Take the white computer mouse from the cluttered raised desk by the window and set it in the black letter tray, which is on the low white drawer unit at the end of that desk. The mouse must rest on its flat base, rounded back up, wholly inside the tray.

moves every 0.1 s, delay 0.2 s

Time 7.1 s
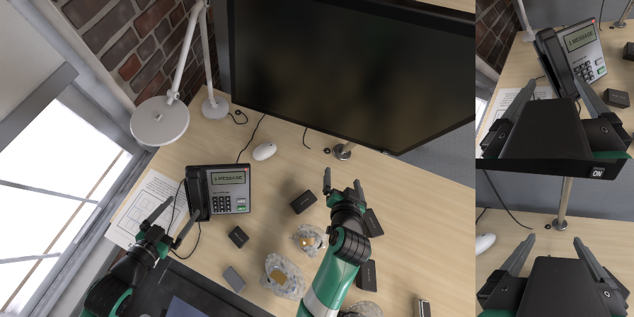C568 R587646291537554576590500456080e539626191 L465646269537554576590500457080e416613167

hold
R500499502503499501500
R500498504507497502500
R501494506514494503500
R501488508521493504500
R502482507526495504500
R503476506528498504500
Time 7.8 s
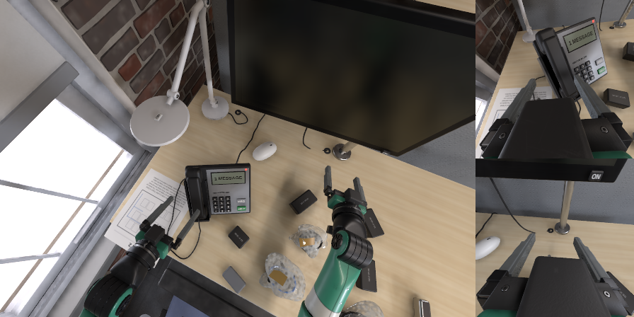C568 R587644293531544584592508462080e539627188 L465646269537554576590500457080e416613167

R504474503528502503500
R506473501527505502500
R509477497524510501500
R511480495522514501500
R510484494519517501500
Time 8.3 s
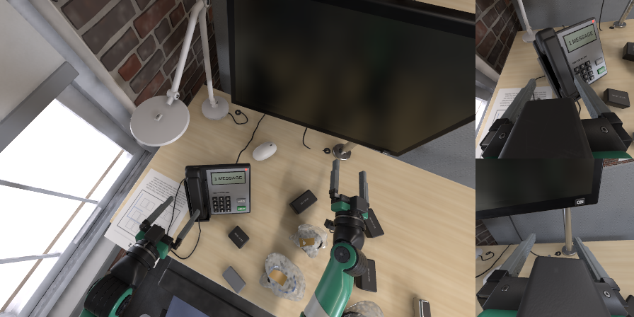C568 R589634294532508594591526467080e537628184 L465646269537554576590500457080e416613167

R509488493515520500500
R508491493511522501500
R508497493506523503500
R509505492501523506500
R509514490496523508500
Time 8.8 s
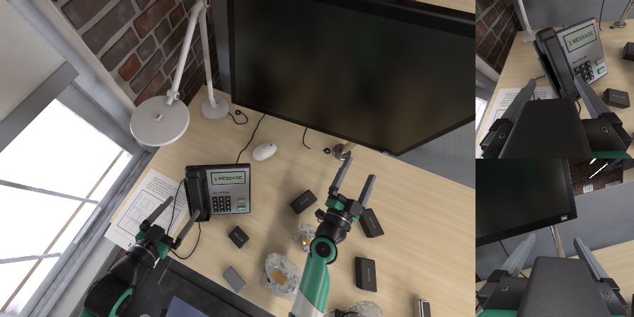C568 R593628292558490581578536449080e534628185 L465646269536554576590500457080e416612167

R509519488491523510500
R508524487487522513500
R506527486484520515500
R504530484481519518500
R502529483480517520500
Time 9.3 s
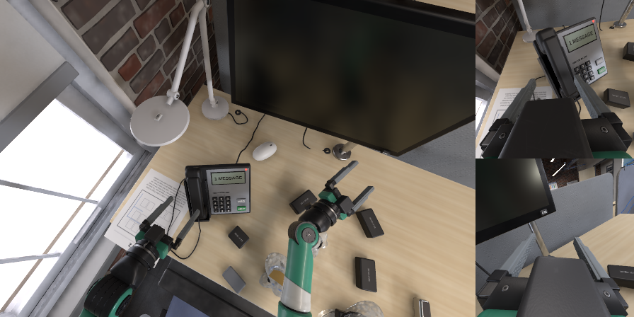C568 R597637286582509557550538422080e533627192 L465646269536554576590500457080e416612167

R499528481478515522500
R497525480478512524500
R494522479478510525500
R493517478479508527500
R493511477480505528500
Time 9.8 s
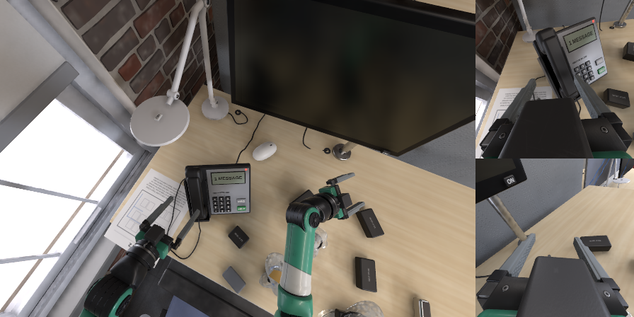C568 R596648278581550530522521405080e534623201 L465646269537554576590500457080e416612167

R494503476482503530500
R495495475484501531500
R497489476487499528500
R499487480491498522500
R500490486495499514500
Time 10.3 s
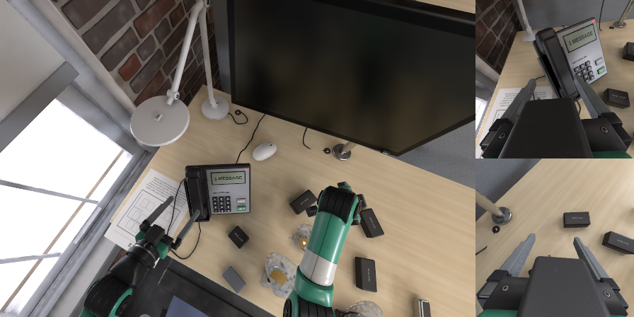C568 R593650268552585510514503401080e542617210 L465646269537554576590500457080e416612167

R501494493497500507500
hold
hold
hold
hold
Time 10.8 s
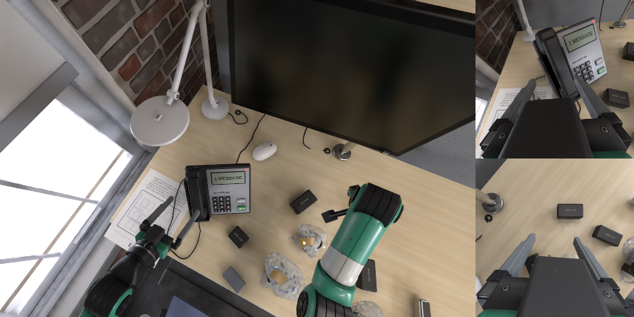C568 R593647265541591506515500401080e546614212 L465646269537554576590500457080e416612167

hold
B500500501
B501501508
B501503521
B502505536
B503507550
B504509561
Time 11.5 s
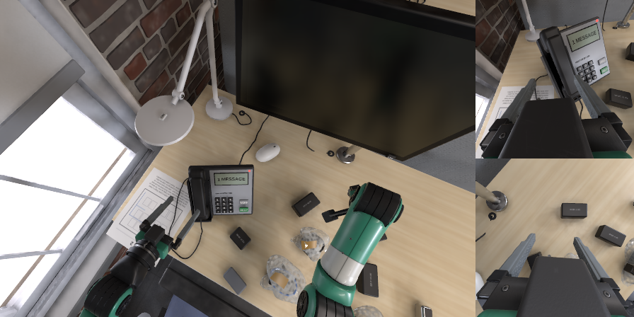C568 R593647265541591506515500401080e546614212 L465646269537554576590500457080e416612167

B504510571
B505511577
B505511581
R500500500 B505511581
B504511578
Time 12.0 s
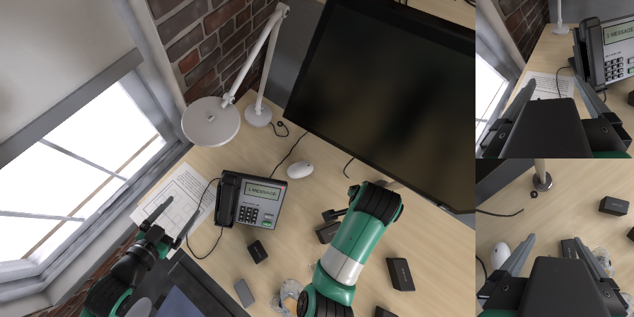C568 R593647265541591506515500401080e546614212 L465646269537554576590500457080e416612167

B504511572
B504509564
B503507554
B502505541
B502504527
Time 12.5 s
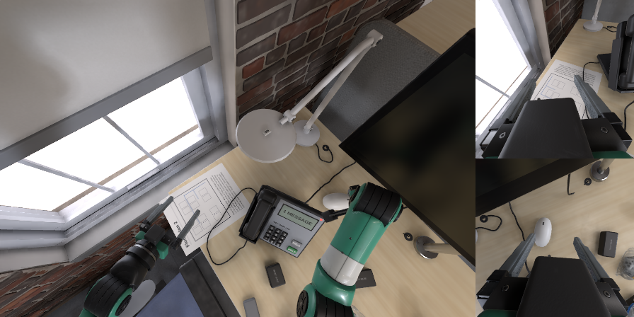C568 R593647265541591506515499401080e546614212 L465646269537554576590500457080e416612167

hold
hold
hold
hold
hold
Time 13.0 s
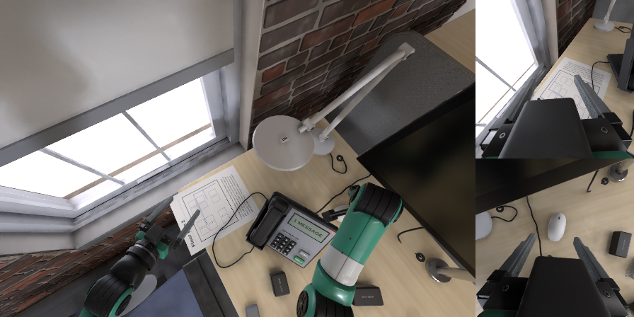C568 R593647265541591506515500401080e546614212 L465646269537554576590500457080e416612167

R498506501500507501500
R497512503500514502500
R496520505500518503500
R496526507500518503500
R498531507501516502500
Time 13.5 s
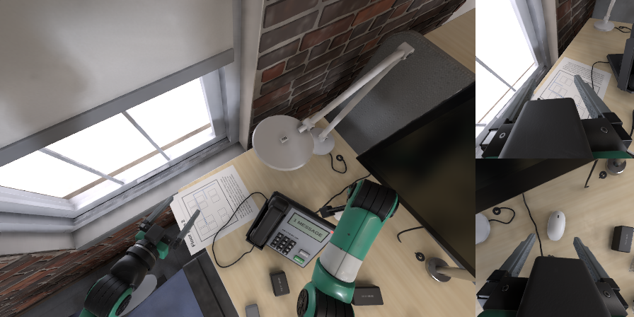C568 R592650265539592501502500400080e546613214 L465646269537554576590500457080e416612167

R503534506501514502500
R512533502501511502500
R521530497500509502500
R525521494501507501500
R524512493
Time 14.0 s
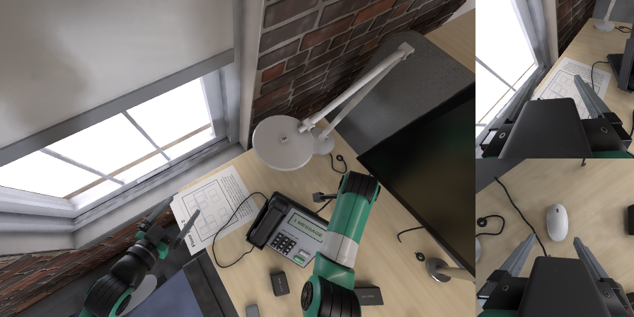C568 R595664267536593493482500402080e549609217 L465646269537554576590500457080e416612167

R516504495501502500500
hold
hold
hold
R502507499
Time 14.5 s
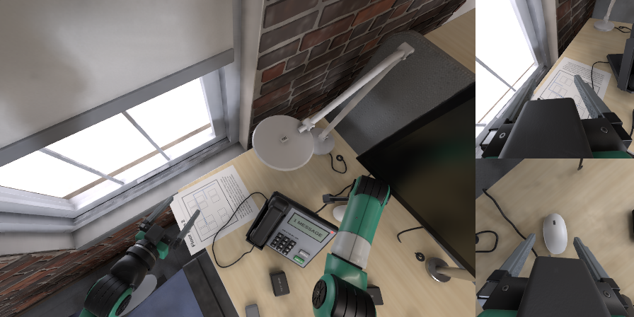C568 R601667265535593492478500403080e552607217 L465646269537554576590500457080e416612167

R504514498
R506520497
R507520497
R506517498
R505514499
R503510500
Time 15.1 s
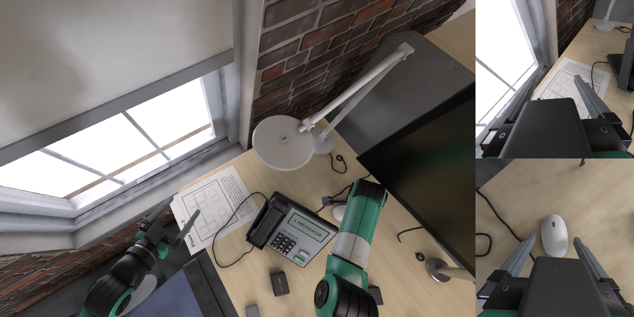C568 R603674264535593492478500403080e554607217 L465646269537554576590500457080e416612167

R503507500
hold
R501502500
hold
R500501500500500500460
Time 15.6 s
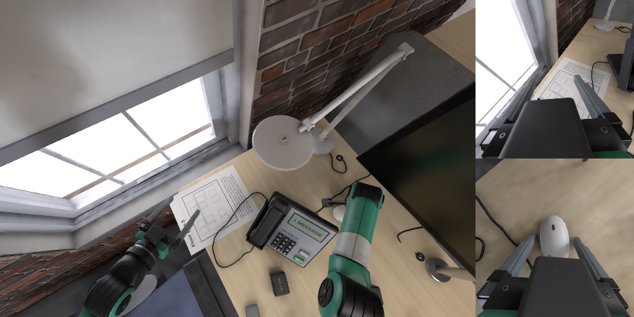C568 R605677264535593492478500403080e555606218 L465646269537554576590500457080e416612167

R500500500500500500460
R500500500500500500460
R500500500500500500460
R500501499499500500490
R500501499499500500490
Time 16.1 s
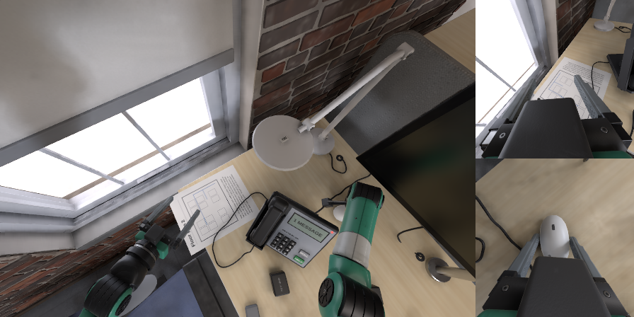C568 R605677264535593492478500403062e555606218 L465646269537554576590500457080e416613167

R500501499499500500490
R500501499500500500500
hold
hold
hold
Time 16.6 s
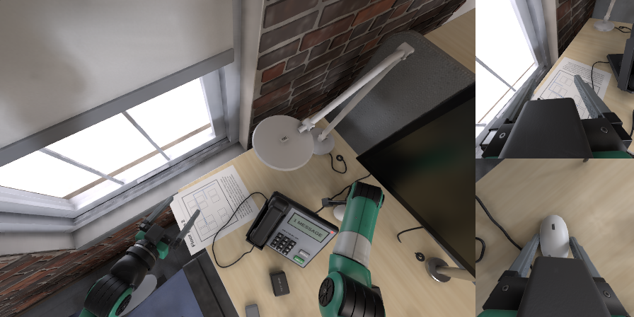C568 R605677264535593492478500402062e555606218 L465646269537554576590500457080e416613167

hold
R497495500
R493488501
R482479506500499500500
R472473510500497500500
R465468513500494500500
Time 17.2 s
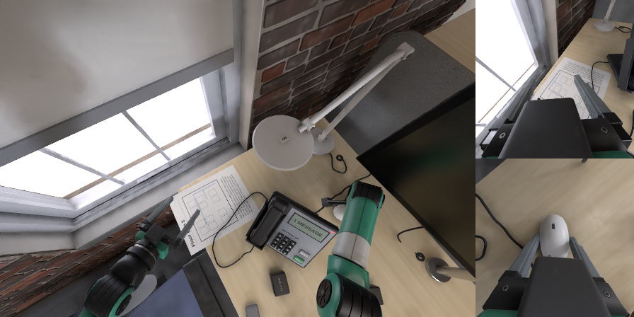C568 R603674264535593492478500402061e553607217 L465646269537554576590500457080e416613167

R465465512499493500500
R471460511499492500500
R478457509499493500500
R486460506500494501500
R492467504500495501500
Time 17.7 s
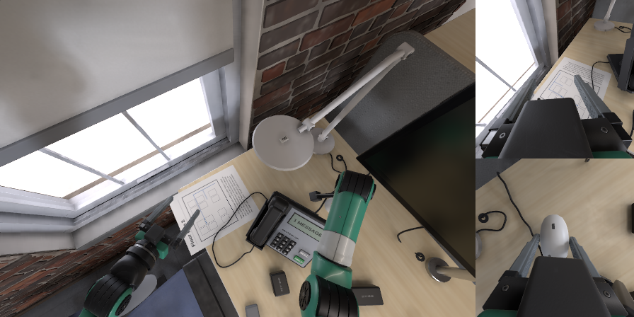C568 R589659269536593496488500401061e546610217 L465646269536554576590500457080e416613167

R497479501
hold
hold
hold
hold
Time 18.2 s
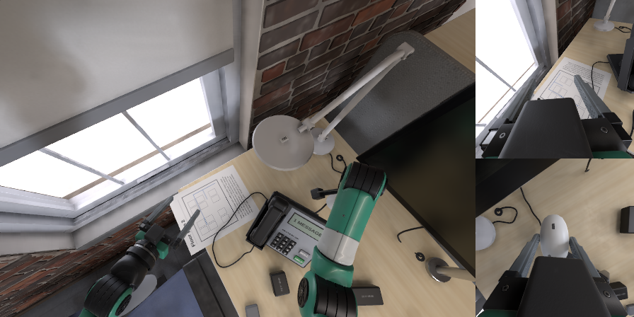C568 R587650270535593497492500400061e546609219 L465646269537554576590500457080e416612167

hold
B499499500
B497497500
R500500500 B495494500
B492490500
B489487500
B485483500
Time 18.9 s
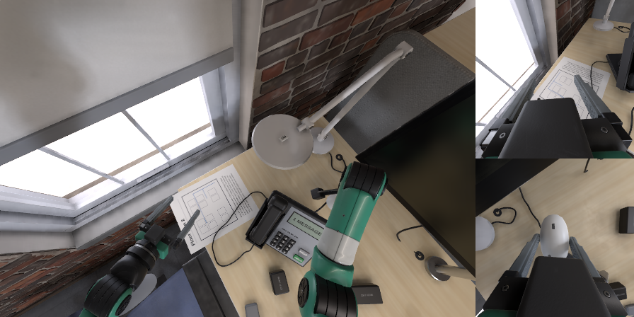C568 R587650270535593497492500400061e546608218 L465646269537554576590500457080e417613167

B482480500
B479476500
B477473500
B474470500
B471467499
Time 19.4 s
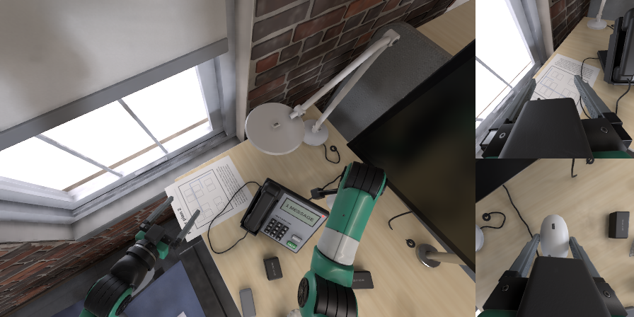C568 R587650270535593497492500400061e547608217 L465646269537554576590500457080e417613166

B469464499
B467462500
B464459500
B461456500
B459453500
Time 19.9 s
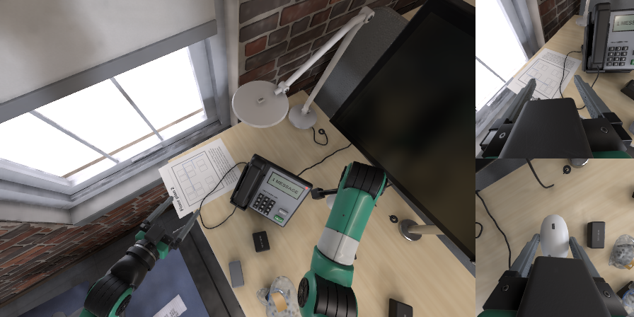C568 R587650270536593497492500400061e547608216 L465646269537554576590500457080e417613165

B458451500
B456450500
B454448500
B453446500
B451443499
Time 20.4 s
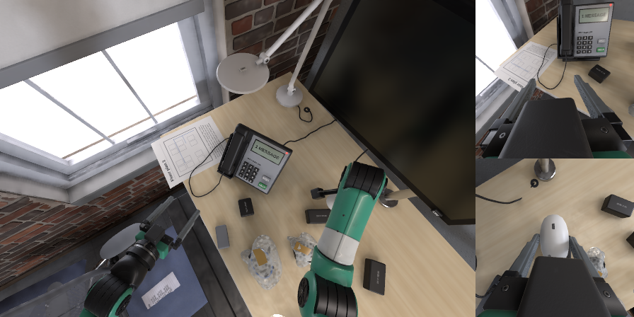C568 R587650270536593497492500400061e547608216 L465646269537554576590500457080e418613164

B450442499
B449441500
B448440500
B447439500
B446439500
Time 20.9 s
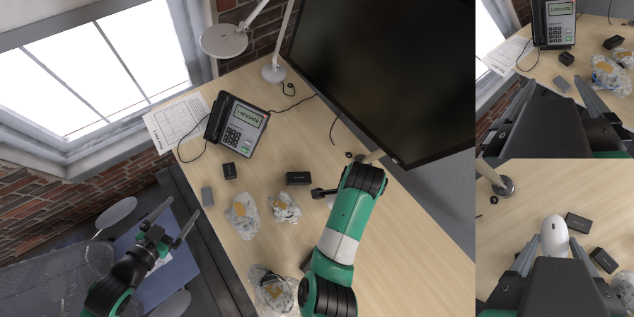C568 R587650270535593497492500400061e547609215 L465646269537554576590500457080e418613164

B446438500
B446438500
B446438500
B446438500
B446438499
